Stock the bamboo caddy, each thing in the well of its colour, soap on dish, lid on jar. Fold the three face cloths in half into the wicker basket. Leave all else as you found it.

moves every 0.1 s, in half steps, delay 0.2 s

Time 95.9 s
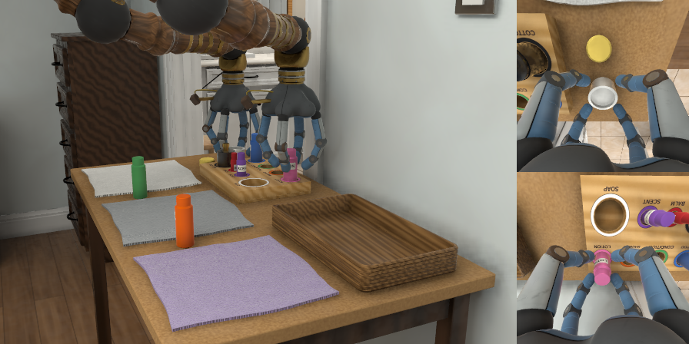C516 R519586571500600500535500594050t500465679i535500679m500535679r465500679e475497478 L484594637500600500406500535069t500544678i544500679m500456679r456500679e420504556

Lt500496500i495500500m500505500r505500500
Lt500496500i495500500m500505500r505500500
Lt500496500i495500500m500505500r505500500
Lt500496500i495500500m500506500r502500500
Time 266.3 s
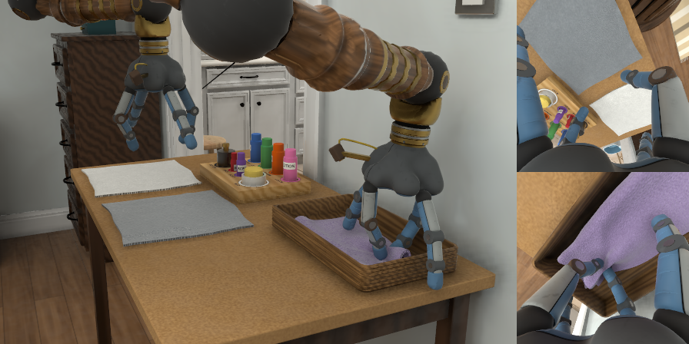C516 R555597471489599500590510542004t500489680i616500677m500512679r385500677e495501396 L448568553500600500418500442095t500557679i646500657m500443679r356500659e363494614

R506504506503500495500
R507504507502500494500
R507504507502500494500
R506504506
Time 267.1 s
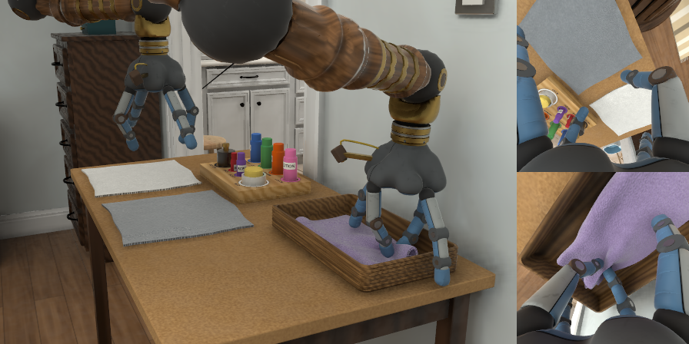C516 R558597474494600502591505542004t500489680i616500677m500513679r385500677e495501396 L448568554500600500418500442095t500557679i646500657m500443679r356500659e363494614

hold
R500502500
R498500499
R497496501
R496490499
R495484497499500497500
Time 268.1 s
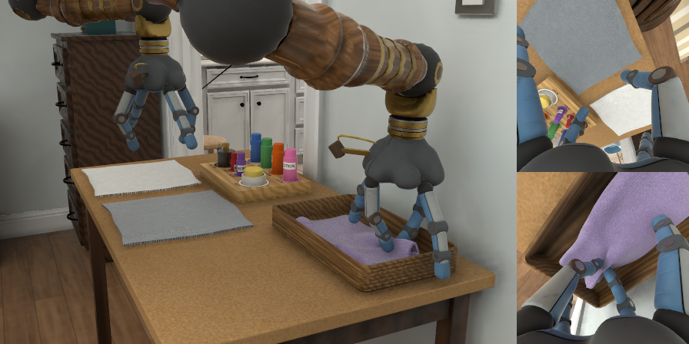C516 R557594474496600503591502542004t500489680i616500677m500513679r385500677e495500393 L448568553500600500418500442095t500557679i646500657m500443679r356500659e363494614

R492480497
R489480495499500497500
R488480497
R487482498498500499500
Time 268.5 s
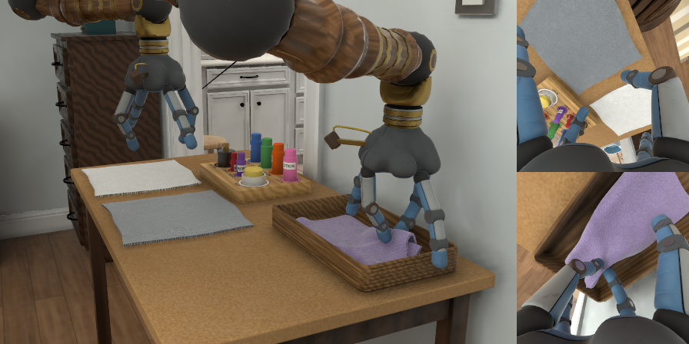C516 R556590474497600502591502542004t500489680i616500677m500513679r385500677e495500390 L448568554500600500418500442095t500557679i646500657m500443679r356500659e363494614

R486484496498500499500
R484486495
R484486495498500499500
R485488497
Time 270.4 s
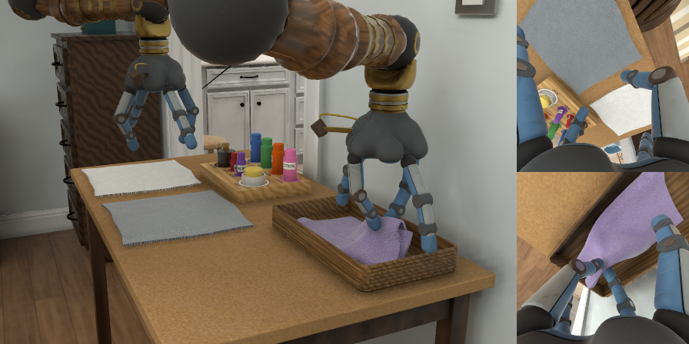C516 R552585473499600501591500542004t500489680i616500677m500513679r385500677e493501387 L448568553500600500418500442095t500557679i646500657m500443679r356500659e363494614

R506506502
R504506501502500501500
R503508499
R503508499
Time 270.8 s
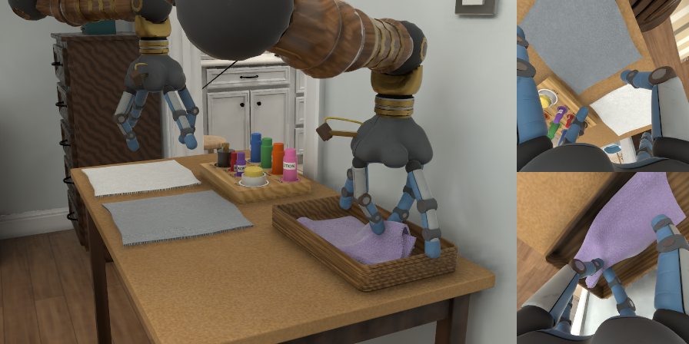C516 R553587473498600501591502542004t500489680i616500677m500513679r385500677e495500389 L448569553500600500418500442095t500557679i646500657m500443679r356500659e363494614

R503508499501500503500
R504508498
R503510499
R500510500500500500500
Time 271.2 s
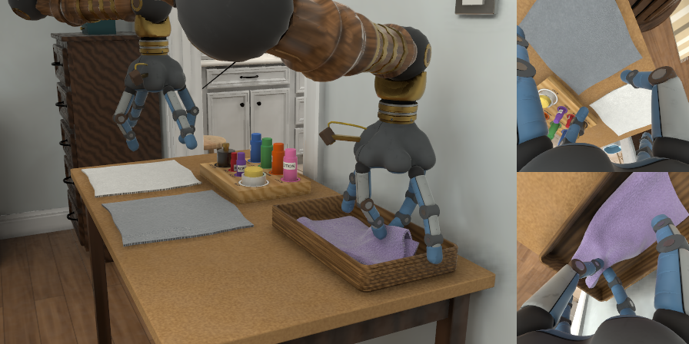C516 R554590473496600501591503542004t500489680i616500677m500513679r385500677e495500390 L448568553500600500418500442095t500557679i646500657m500443679r356500659e363494614

R499508497
R499508497501500503500
R497510498
R495510497
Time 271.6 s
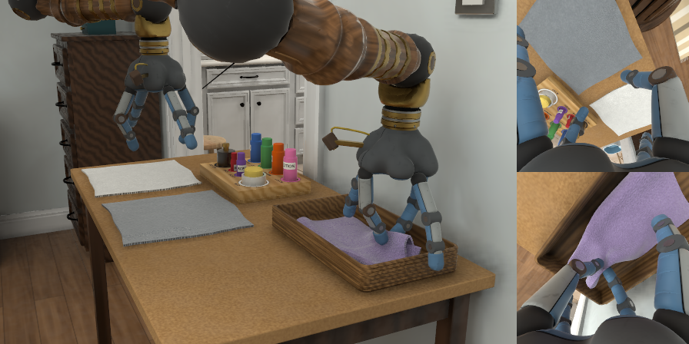C516 R555592473495600501591504542004t500489680i616500677m500513679r385500677e495501392 L448568553500600500418500442095t500557679i646500657m500443679r356500659e363494614

R493508496502500501500
R493506496
R492506495499500502500
R492508495499500502500
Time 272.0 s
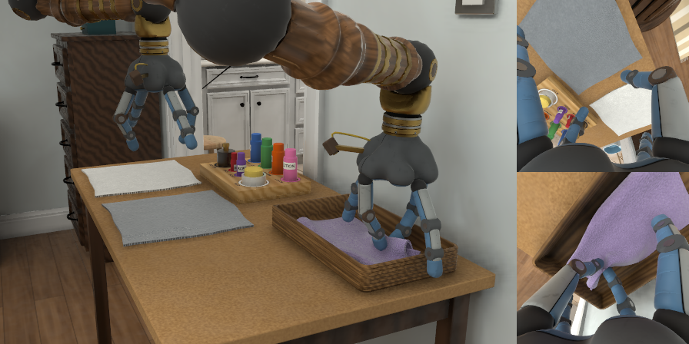C516 R554594473494600502591505542004t500489680i616500677m500513679r385500677e494502392 L448569553500600500418500442095t500557679i646500657m500443679r356500659e363494614

R493508496501500503500
R495504497
R495502497
hold
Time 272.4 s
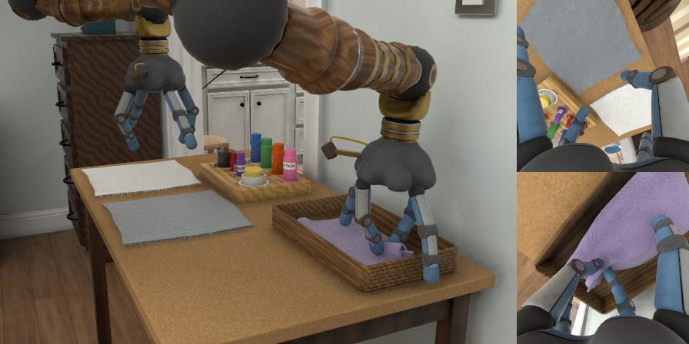C516 R553596472492600502591506542004t500489680i616500677m500513679r385500677e493502392 L448569553500600500418500442095t500557679i646500657m500443679r356500659e363494614

R498502499
R498502499
R498504499
hold
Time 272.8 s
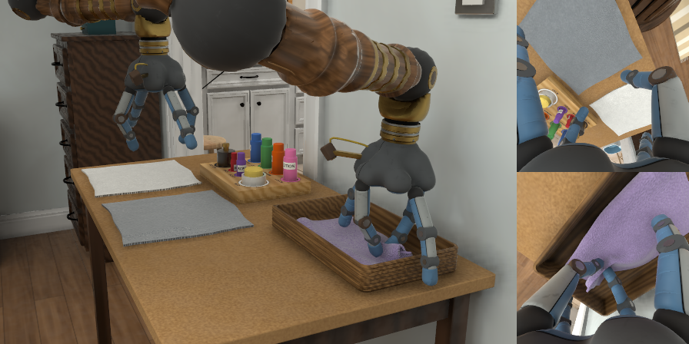C516 R552596472492600502591506542004t500489680i616500677m500513679r385500677e493503392 L448568553500600500418500442095t500557679i646500657m500443679r356500659e363494614

R498504499
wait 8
R499500497
R501496498
R503494499
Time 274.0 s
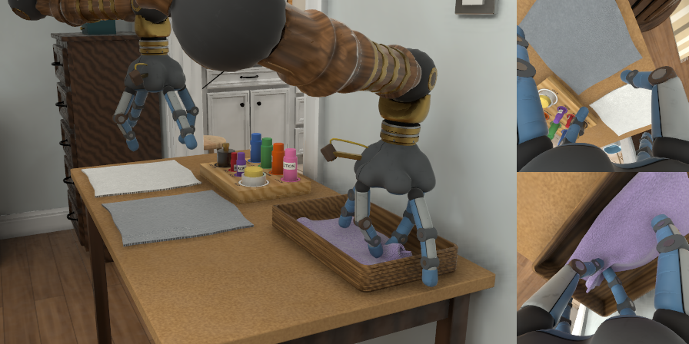C516 R553597472492600502591506542004t500489680i616500677m500513679r385500677e493503392 L448569553500600500418500442095t500557679i646500657m500443679r356500659e363494614

R504492501
R506492502
R508494503
R508496505
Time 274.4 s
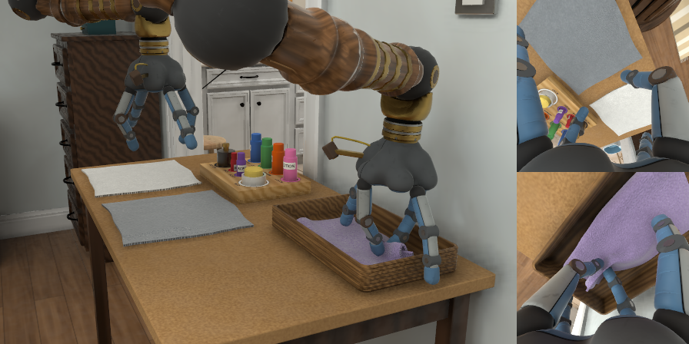C516 R554596472492600502591507542004t500489680i616500677m500513679r385500677e494502393 L448569553500600500418500442095t500557679i646500657m500443679r356500659e363494614

R508496505
R508498503
R508500503
R508502503
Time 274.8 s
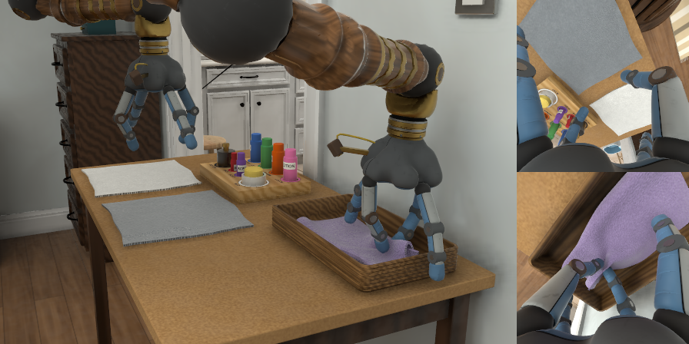C516 R556595474492600502591507542004t500489680i616500677m500513679r385500677e495501395 L448568553500600500418500442095t500557679i646500657m500443679r356500659e363494614

R506504502
R502506501e506494513
R498506499e505494511
R499504497
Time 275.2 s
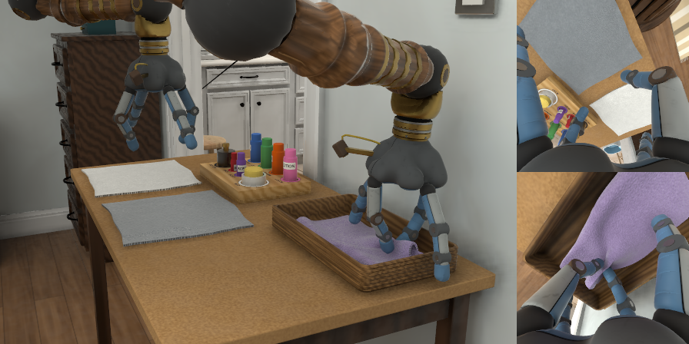C516 R558596474492600502591507542004t500489680i616500677m500513679r385500677e496500397 L448568553500600500418500442095t500557679i646500657m500443679r356500659e363494614

R498502499
R498504499
hold
R498504499
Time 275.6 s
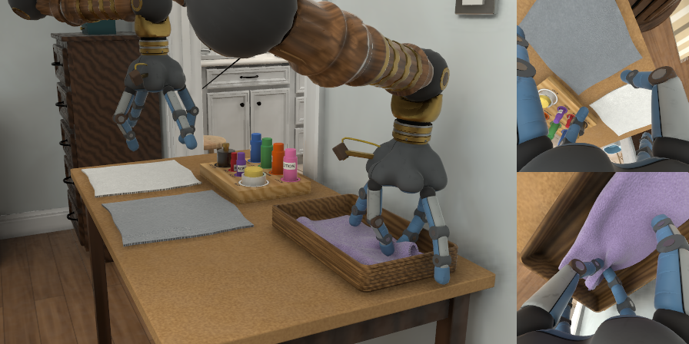C516 R558597475492600502591507542004t500489680i616500677m500513679r385500677e496500397 L448568553500600500418500442095t500557679i646500657m500443679r356500659e363493614

R498498499
hold
hold
hold
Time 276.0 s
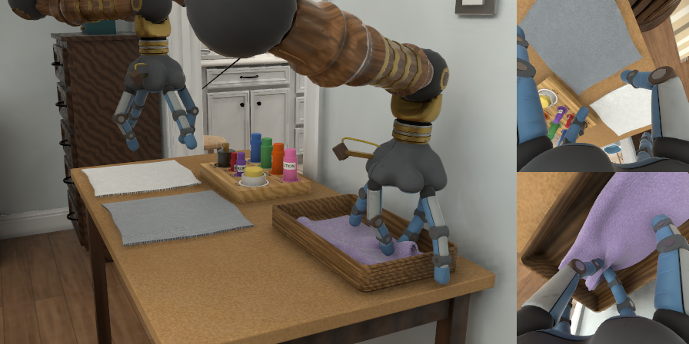C516 R558597475492600502591507542004t500489680i616500677m500513679r385500677e496500397 L448569553500600500418500442095t500557679i646500657m500443679r356500659e363494614

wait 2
R499502497
hold
R497502498
hold
R495502497
R492502495501500498500m500478486r499500500
R489502495t500508493i508500496m500487491r491500497
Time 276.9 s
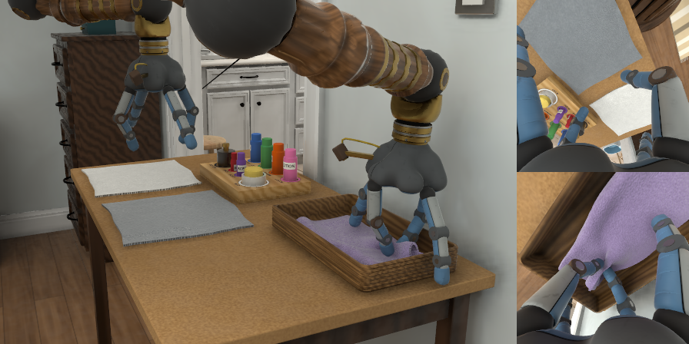C516 R558597474492600502591506542004t500490680i616500677m500513679r385500677e496500397 L448568554500600500418500442095t500557679i646500657m500443679r356500659e363493614

R487502494501500498500t500490498i517500490m500506497r480500489
R487504494501500498500t500481499i526500483m500519499r478500487
R487502494501500498500t500481500i521500485m500521500r482500488
R487500494501500498500t500479501i515500489m500519502r486500489
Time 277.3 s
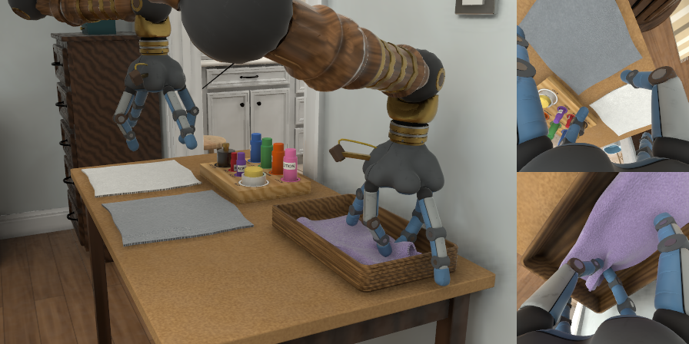C516 R556597474494600503591505542009t500486678i626500672m500514677r373500671e494502394 L448569553500600500418500442095t500557679i646500657m500443679r356500659e363494614

R487500494501500498500t500484500i508500494m500508501r491500493
R489500495501500498500t500488500m500503501
R489502495501500498500t500496500
R489500495501500498500t500508499i498500501m500494498r502500502
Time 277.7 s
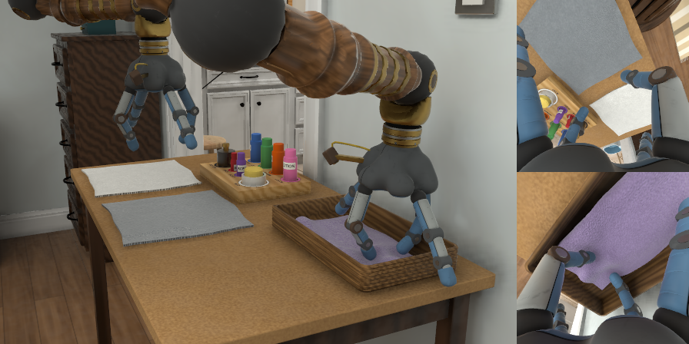C516 R554598473495600503591503542051t500463678i646500658m500533678r355500659e492503391 L448568553500600500418500442095t500557679i646500657m500443679r356500659e363493614

R489500495501500498500t500515497i495500504m500487494r506500505
R489502495501500498500t500517495i492500506m500481491r507500506
R489500495501500498500i493500506r508500506
R489500495499500497500t500492504i504500497m500511505r495500496
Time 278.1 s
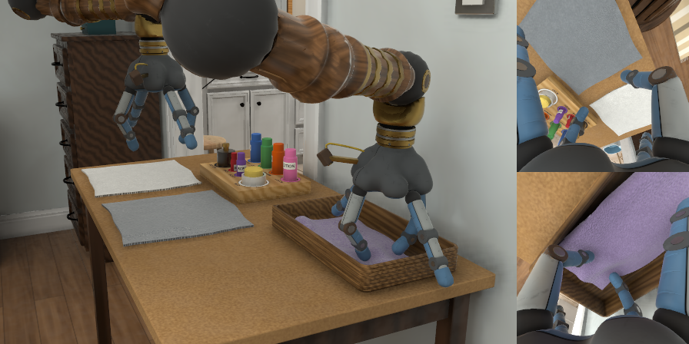C516 R552598472496600504591502542035t500471676i639500664m500526675r357500661e490505389 L448568553500600500418500442095t500557679i646500657m500443679r356500659e363493614

R492500495t500487506i509500493m500516508
R495498497501500498500t500488505i507500495
Rt500492503i505500495
Ri505500495
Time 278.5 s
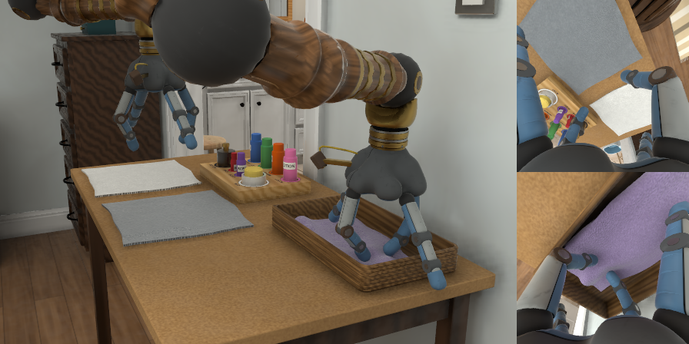C516 R550598471498600504591500542040t500470677i640500663m500530677r355500659e489506387 L448568553500600500418500442095t500557679i646500657m500443679r356500659e363493614

Rt500494503
hold
Rm500502501
hold
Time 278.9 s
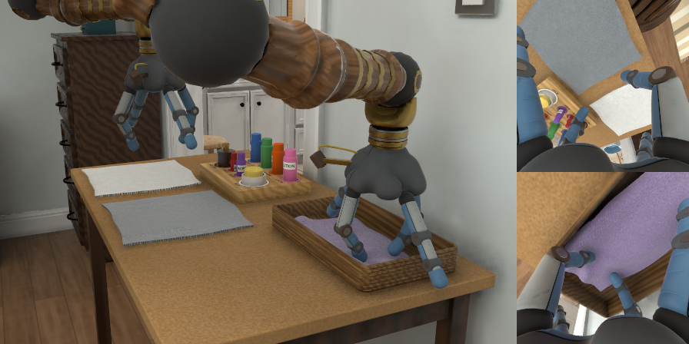C516 R550598471498600504591500542045t500467678i645500658m500532678r355500659e489506387 L448569553500600500418500442095t500557679i646500657m500443679r356500659e363493614

hold
Rt500495502m499502501
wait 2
R497500498
R497498498m500502500
R499492497
R501486498
R508486498499504502500m500499500
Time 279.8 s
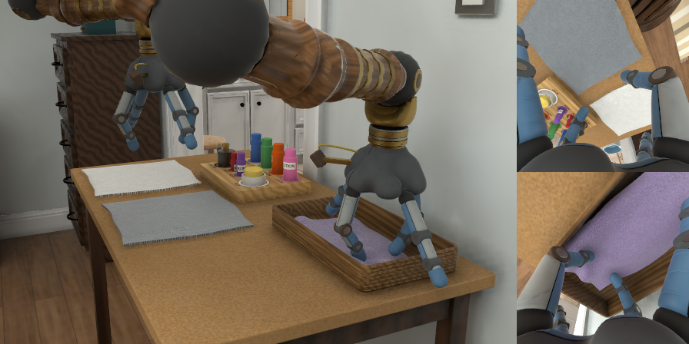C516 R550597471498600504591500542049t500465680i645500658m500534679r355500659e489506386 L448569553500600500418500442095t500557679i646500657m500443679r356500659e363494614

R513490499499508504500t500501499
R514494497498510506500t500504499
R516496494497510505500t500504499
R518498495497510505500t500503499e518484524
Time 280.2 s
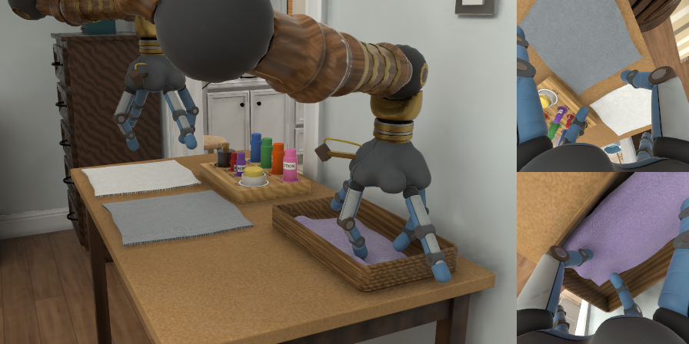C516 R552595471496600504592502538051t500463680i645500658m500534679r355500659e491504388 L448568553500600500418500442095t500557679i646500657m500443679r356500659e363493614

R514498497498508503500e518484524
R509496497498506503500
R505496496499504502500
R501498498
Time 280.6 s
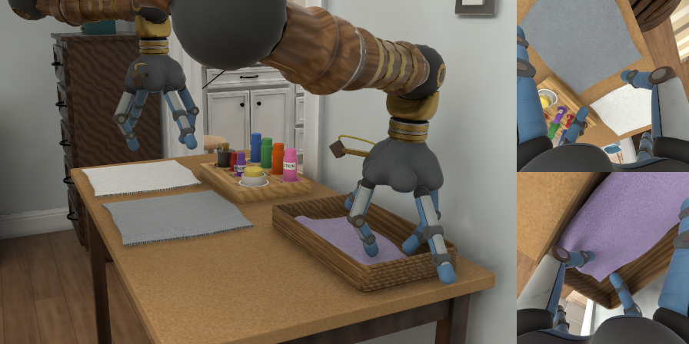C516 R556595470492600502595507532047t500467679i645500658m500533679r355500659e494501392 L448568553500600500418500442095t500557679i646500657m500443679r356500659e363493614

hold
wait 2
Rt500505500m500495500
R501498498t500504499i499500501m500494498r500500499
Rt500502500i501500500m500498500r499500499
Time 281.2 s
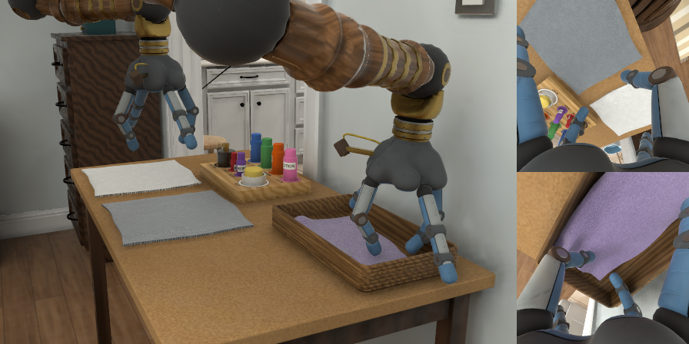C516 R556595470492600502595507531047t500467679i645500658m500533679r355500659e494501392 L448568553500600500418500442095t500557679i646500657m500443679r356500659e363493614

R502500501t500502499m500497499
R502500501501500498500t500507497i496500504m500491496r499500499
R502500501t500501500i499500500m500499500r497500497
R500502500501500498500t500505498i497500502m500493497r500500499
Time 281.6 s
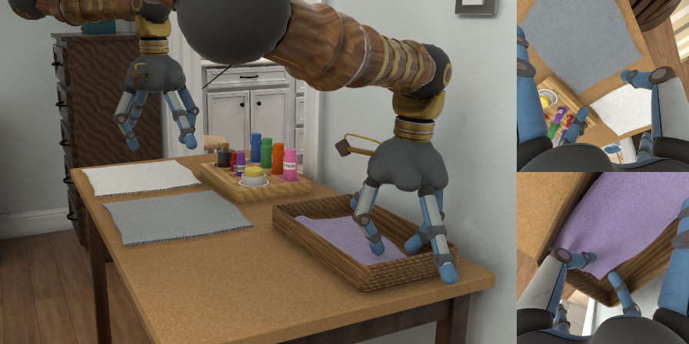C516 R557595470492600502595507531039t500471678i646500657m500529678r357500660e494501393 L448568553500600500418500442095t500557679i646500657m500443679r356500659e363493614

R498504499t500497502i502500498m500504503r496500496
R498504499t500502499i501500500m500497499r497500497
R498504499t500497502i502500498m500504502r494500495
R498502499r495500496
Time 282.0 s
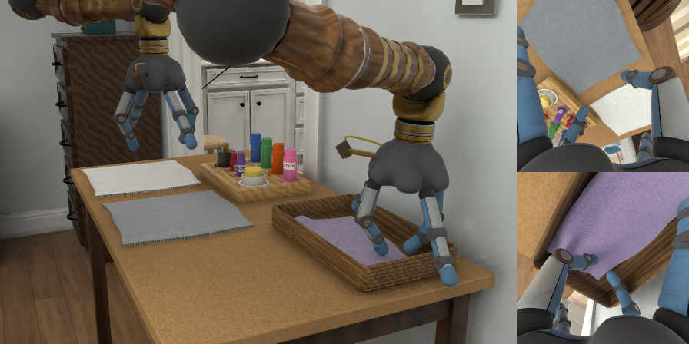C516 R558596470493600503595506531031t500474678i645500658m500525677r360500663e494502393 L448568553500600500418500442095t500557679i646500657m500443679r356500659e363493614

R498502499
Rr497500497
R498502499
R498502499r499500499
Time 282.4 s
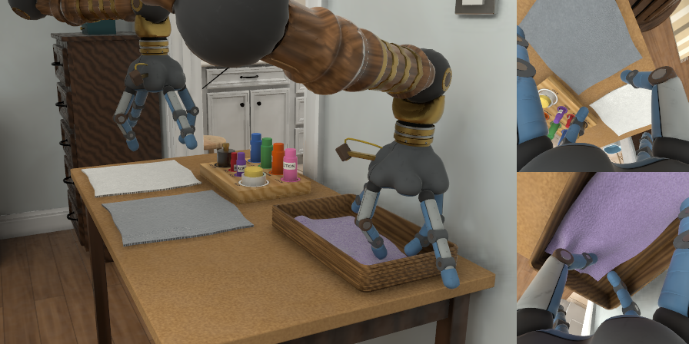C516 R558597470493600503595506531035t500472679i645500658m500527678r355500659e494502393 L448568553500600500418500442095t500557679i646500657m500443679r356500659e363493614

R498502499
R498502499
R498504499
hold
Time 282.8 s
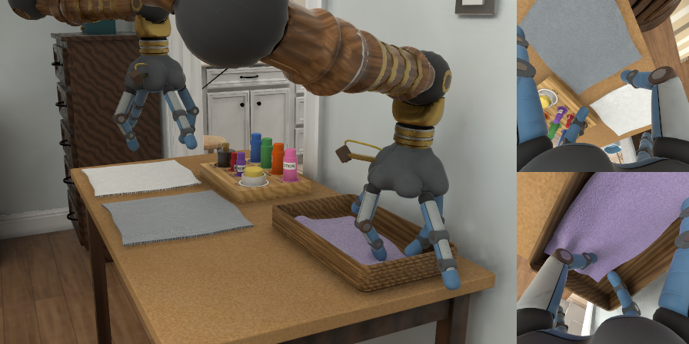C516 R558598470493600503595506531036t500472679i646500657m500527678r354500657e494502394 L448568553500600500418500442095t500557679i646500657m500443679r356500659e363493614

R498502499
R498504499
hold
hold
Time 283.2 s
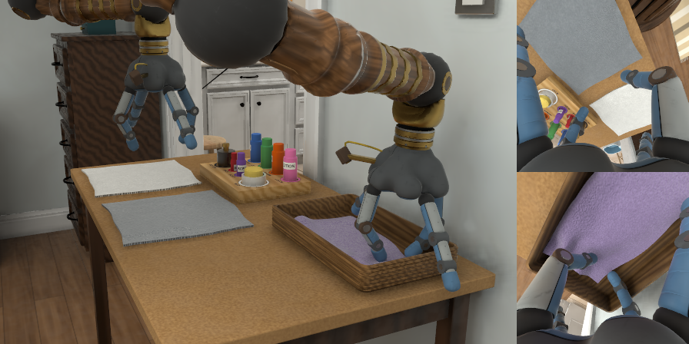C516 R558598470493600502595506531036t500472679i646500657m500527678r354500657e494502394 L448568553500600500418500442095t500557679i646500657m500443679r356500659e363493614

hold
Rm501501501
Rt500499501
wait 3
Rt500505500m500495500
R498504499
Rt500505500m500495500
Rt500505500m500495500
